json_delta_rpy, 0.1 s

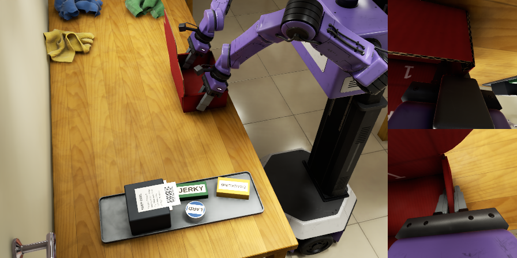R 508 -243 31, 50 -3 -86, 0 -100 3, 14. L 509 -7 32, 50 4 -87, 1 100 5, 28. Base. Camera 773 1020 1028, -16 -67 -73, -97 23 0

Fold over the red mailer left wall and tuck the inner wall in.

{"right": {"grip": 0.09}, "left": {"position": {"x": 0.6, "y": -1.2, "z": 2.2}, "rotation": {"roll": 0.1, "pitch": -0.1, "yaw": 0.1}, "grip": 0.00}}
